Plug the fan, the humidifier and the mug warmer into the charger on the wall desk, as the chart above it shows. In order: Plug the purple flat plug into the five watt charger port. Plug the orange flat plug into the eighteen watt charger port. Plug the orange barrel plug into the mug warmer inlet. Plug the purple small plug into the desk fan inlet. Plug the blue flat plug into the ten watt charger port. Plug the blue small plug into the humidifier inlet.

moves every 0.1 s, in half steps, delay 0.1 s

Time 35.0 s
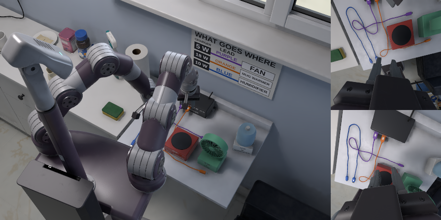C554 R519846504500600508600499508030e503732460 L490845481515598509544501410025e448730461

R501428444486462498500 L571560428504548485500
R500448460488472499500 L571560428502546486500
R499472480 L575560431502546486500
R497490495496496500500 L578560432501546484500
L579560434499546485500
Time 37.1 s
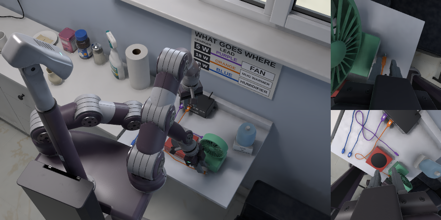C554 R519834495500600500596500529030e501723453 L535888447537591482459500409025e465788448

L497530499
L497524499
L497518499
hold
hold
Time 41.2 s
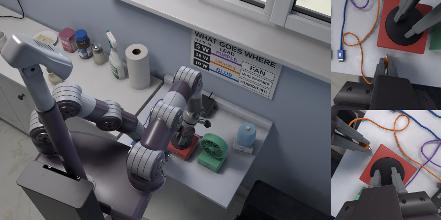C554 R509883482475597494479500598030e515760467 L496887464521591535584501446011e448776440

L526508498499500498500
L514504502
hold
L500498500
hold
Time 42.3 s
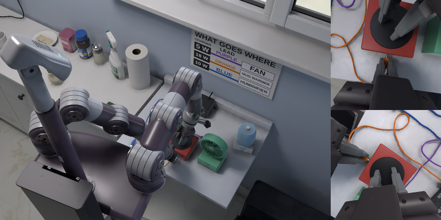C554 R509883482475597495479500598030e515760467 L502889465521592534584501446011e452778441

L508498512
L507498510
L506498508
hold
hold
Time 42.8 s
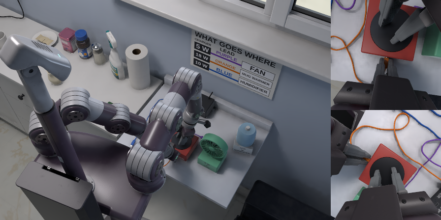C554 R509883482476597495479500598030e515760467 L502889466521591534584501446011e453778442

L508498512
L511498517
L509498513
hold
hold
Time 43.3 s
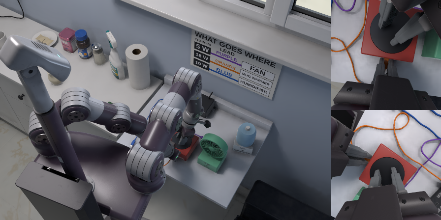C554 R510883482476597495480500598029e515760467 L503889467521592534584501446011e453778443

L504498504
L501498497
L500498496
hold
hold
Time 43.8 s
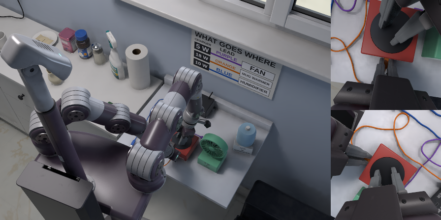C554 R510883482475597495480500598029e515760467 L503889467522591535585501447011e452779442

L499496498500502500515
L499496498500502500510
hold
L499500498
R496500497 L496488497
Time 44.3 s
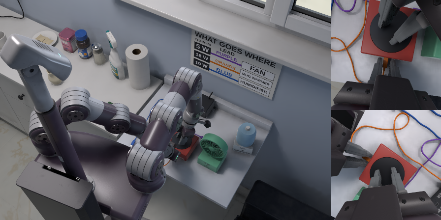C554 R510883482475597495480500598029e515760467 L503889466522591535584501446021e452779442

R497474499500504500500 L492466493
R498452510500518500500 L472450494496506502500
R498446528502540499500 L438450502492520506500
R498460528500542500500 L437466507492522506500
R498482514 L465486506495510503500e477482512
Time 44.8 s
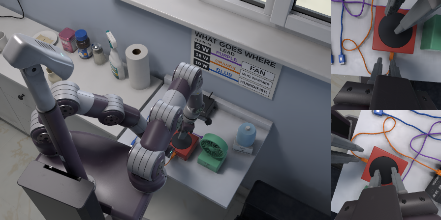C554 R510873486475597501503500600030e513751465 L493878466523593529578500437021e445765444

R499498503500504500500e502502499 Le479508502
Re501500502 Le476518496
Re503500501 Le475520495
R498496501500506500496 L488496504499502503485e479508502
R501486515500532500500e500502500 L456484533493514508500e496464536
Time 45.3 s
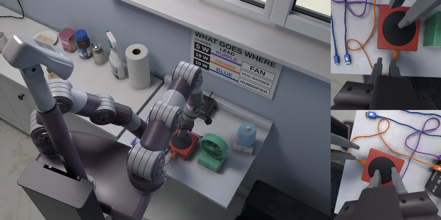C554 R510873487475597502507500600026e514751465 L492878467522594527577501436020e439768444

R505480529500554500500e497486495 L433472563486524512500e514430572
R507484528500556500500e499492494 L435472571484524513500e528428587
R508490521500552500500 L447476569488520513500
R509494513502542499500 L458482559491516513500
R505494506502528499500 L471486539494510510500
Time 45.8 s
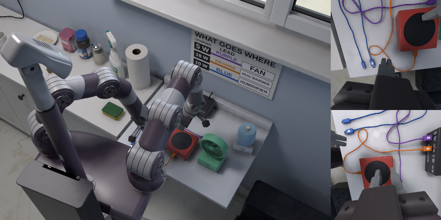C554 R513870493479597513552500585026e513748463 L477871485515598512562500422002e446751466

R503498501501518502500 L479490526496506506500
R501498502501514502500 L485492523497506504500
R501498502500514500500 L485492523497504504500
R502498504500514500500 L487492522498504505500
R502498504502514499500 L487492522498504505500
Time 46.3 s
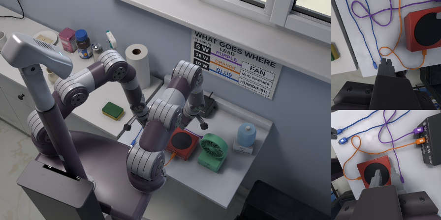C554 R514870494480597516565500576026e514748463 L473869492511599509558501419002e450746476

R502498504502516499500 L484492521497506504500
R501498502500516500500 L483492524496506504500
R505500506500532500500e504500507 L473486545493510508500e493500513
R512502510501554502500 L461480569490516512500
R516506510503564501500 L459480570490514512500
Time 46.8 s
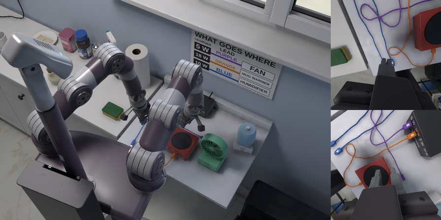C554 R516870496486597522584500554026e514748463 L467866504504600503550501414002e445744485

R519506511503566501500 L468484552494510510500
R520504508503566501500 L481488530498506505500
R521506505504566500500 L493494508501504502500
R521508503504566498500 L497498499
R523508502502566499500
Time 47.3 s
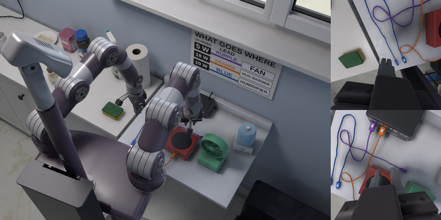C554 R522873498502596528600500493026e510751461 L462864511500600500545500411002e441744489

R521508503503566501500
R519508502502566499500
R520508499502566499500
R519508497504564498500
R521510496504564498500
